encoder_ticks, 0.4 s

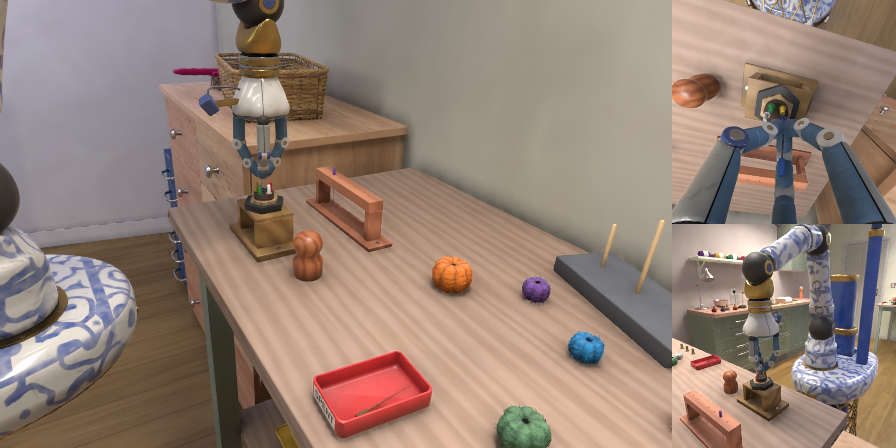R joints -5 9 -3 107 1 64 -69, 453 15 126, -1 1 -100, 34 94 1, 0, tips 0 -7 146, 5 3 145, -7 5 146. Torso joints 458. Base. Camera 135 -683 391, 50 75 -43, 84 -54 3
1996,2148,2014,3267,2061,2781,1263,0,0,-7,146,5,3,145,-7,5,146,458,0,0,2048

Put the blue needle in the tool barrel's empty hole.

1994,2160,2015,3288,2057,2746,1268,0,0,-5,145,2,2,144,-3,1,143,458,0,0,2048
